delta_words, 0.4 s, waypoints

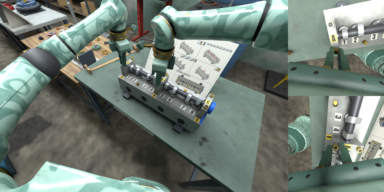R 62 345 352, 0 100 0, 26 0 96, 22. L -101 346 475, 0 100 0, 50 0 -87, 12. Base. Head 12 52. Camera 532, 0 79 61, 100 0 0

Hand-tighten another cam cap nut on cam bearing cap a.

R right 0 ccw 50 L left 1 down 1 near 1 ccw 10 open 15 B500500500 E499500
